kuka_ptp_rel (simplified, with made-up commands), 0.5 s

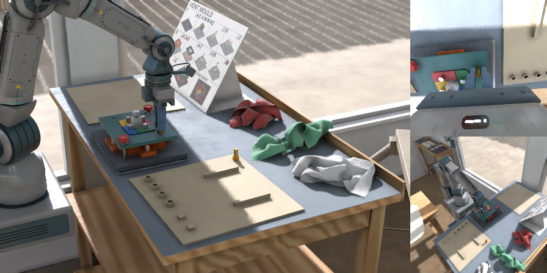R joints 55 12 56 119 -12 55 8, 447 -33 950, 0 0 -100, -3 -100 0, 13. Torso joints 427. Base. Camera -124 -1539 1674, 38 82 -43, 91 -43 0

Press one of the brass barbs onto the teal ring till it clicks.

PTP_REL {A1 -1.60, A2 1.87, A3 -1.02, A4 1.03, A5 -2.05, A6 -1.94, A7 1.99}
GRIP(0.1)
